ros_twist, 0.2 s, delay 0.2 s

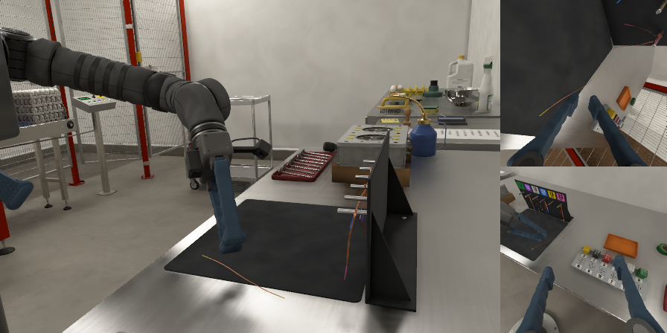R 495 -332 193, 74 18 -65, 37 -92 17, 124. L 651 -89 52, 32 -59 -74, 35 -65 67, 22. Camera 805 -610 299, -22 95 -25, 98 21 -5

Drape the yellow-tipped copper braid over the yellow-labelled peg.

right_twist: {linear: {x: 0.000, y: 0.000, z: 0.000}, angular: {x: 0.00, y: 0.00, z: 0.00}}
right_gripper: {position: 0.124}
left_twist: {linear: {x: 0.001, y: 0.000, z: -0.046}, angular: {x: 0.00, y: 0.00, z: 0.00}}
left_gripper: {position: 0.022}
